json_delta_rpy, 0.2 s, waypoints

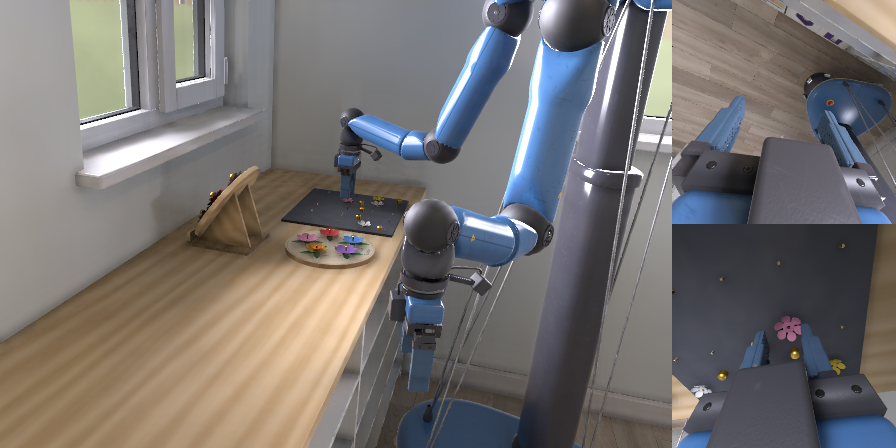R 412 -523 45, 0 0 -100, -29 -96 0, 42. L 329 487 92, 0 0 -100, 0 -100 0, 94. Base. Camera 478 1282 603, -2 -94 -35, -100 0 6

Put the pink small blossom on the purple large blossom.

{"right": {"position": {"x": -0.4, "y": -6.5, "z": -0.8}, "rotation": {"roll": 0.0, "pitch": 0.1, "yaw": 6.3}}, "left": {"position": {"x": 0.0, "y": 0.4, "z": 0.3}}, "base": {"forward": 0.0, "left": 0.4, "turn_left": 0.0}}
